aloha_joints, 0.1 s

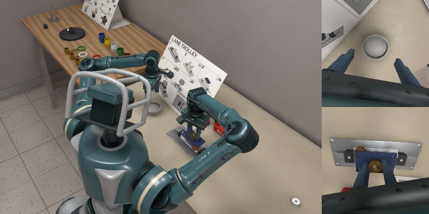R joints 130 22 -114 105 -55 76 61, 394 -57 72, 0 -1 -100, -16 99 -1, 29. L joints 107 53 -87 105 105 -104 -11, 429 241 92, 0 1 -100, -91 -42 0, 94. Torso joints 246. Base. Camera -360 -650 1029, 52 55 -65, 73 -69 0
[1.876, 0.922, -1.512, 1.832, 1.828, -1.815, -0.195, 0.85, 2.266, 0.379, -1.995, 1.831, -0.966, 1.326, 1.069, 0.26, 0.246, 0.000, 0.000, 0.000]

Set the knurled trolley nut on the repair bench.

[1.878, 0.923, -1.511, 1.833, 1.830, -1.817, -0.193, 0.85, 2.205, 0.408, -1.909, 1.830, -1.015, 1.393, 0.599, 0.16, 0.246, 0.000, 0.000, 0.000]
